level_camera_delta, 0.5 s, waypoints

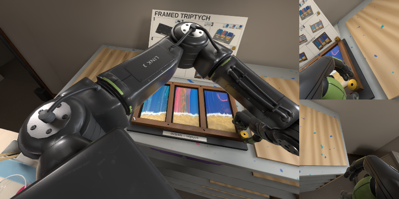R 491 285 -4, -1 100 0, 75 1 66, 28, tips 15 25 124, 24 68 126, 6 69 125, -10 40 66, -21 39 60. L 321 437 215, 2 100 -1, -18 0 -98, 34, tips 15 -22 124, 24 -72 125, 6 -71 125, -10 -41 62, -22 -39 57. Base. Head 49 50. Camera 495, 0 77 64, 100 0 0

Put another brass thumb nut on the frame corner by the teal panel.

R500500499500500500499t500500500i500500499m500500500r500500500l500500498 L440470550501500501501t500500500i501500500m500500500r500501503l500500502 B500500500 E500500
